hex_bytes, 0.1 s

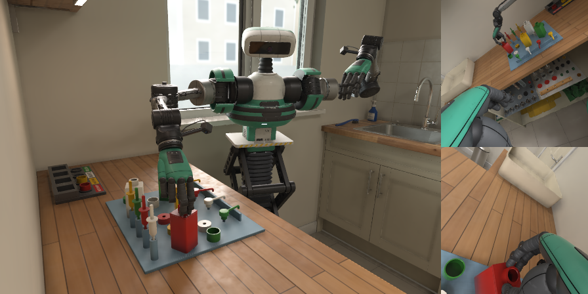R -88 320 650, 0 100 0, 33 0 -94, 22, tips 15 28 124, 24 65 126, 7 65 126, -10 40 67, -21 39 60. L 491 101 1144, 0 100 0, 75 0 66, 96, tips 15 12 123, 21 -106 124, 4 -106 125, -13 -107 122, -28 -104 102. Base. Camera 438, 0 26 97, 100 0 0

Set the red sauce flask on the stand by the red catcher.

8017FF7F07FD7FF7F4F028008008007FC80F7FD7FA8157FE800800800800800800800800800800800800000800800800800800800800800800800800800800800800800800800
